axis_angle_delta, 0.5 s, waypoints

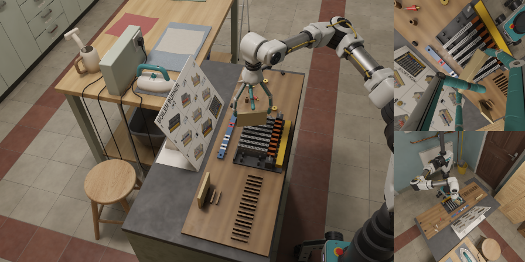R 551 -315 181, 0 0 -100, -24 97 0, 121, tips 0 53 154, 64 35 202, -65 36 201. Base. Camera 486 730 1202, 19 -64 -74, -98 -20 -7

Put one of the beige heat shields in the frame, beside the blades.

position: -4.9 -10.9 -1.8; rotation: -0.02 0.02 -1.00 19.6; gripper: 10.6; thumb: 0.0 0.0 0.0; index: -0.8 -0.1 0.1; middle: 0.7 -0.2 0.1
base: 0.0 0.0 0.0
